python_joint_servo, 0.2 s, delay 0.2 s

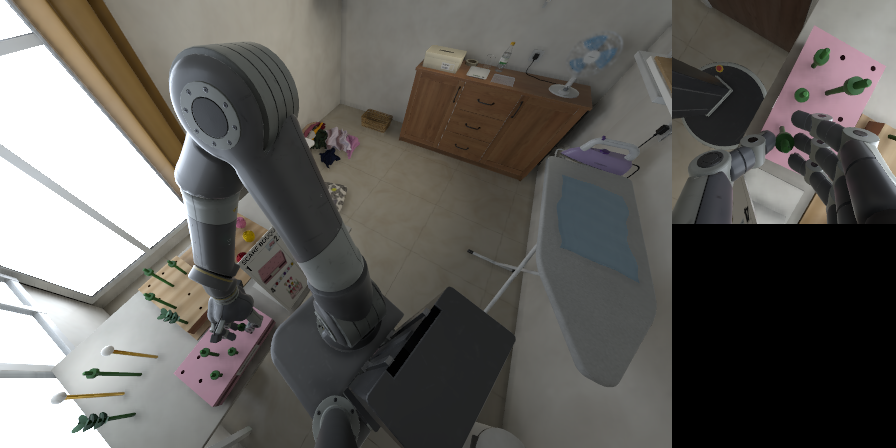R joints 6 22 38 145 -1 20 -20, 292 219 949, -13 22 -97, 76 65 4, 20, tips 0 -22 176, 30 17 177, 0 21 179, -30 17 177. Torso joints 838. Base. Camera -8 107 1696, 40 -40 -82, -70 -71 0
arm.servo_j([0.099, 0.387, 0.664, 2.527, -0.013, 0.357, -0.343])
arm.gripper.move(0.020)
arm.move_thumb(0.000, -0.022, 0.176)
arm.move_index(0.030, 0.017, 0.177)
arm.move_middle(0.000, 0.021, 0.179)
arm.move_ring(-0.030, 0.017, 0.177)
torso.move(0.838)
base.move(0.000, 0.000, 0.000)

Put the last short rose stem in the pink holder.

arm.servo_j([0.080, 0.403, 0.646, 2.524, -0.021, 0.340, -0.331])
arm.gripper.move(0.005)
arm.move_thumb(0.000, -0.019, 0.175)
arm.move_middle(0.000, 0.015, 0.177)
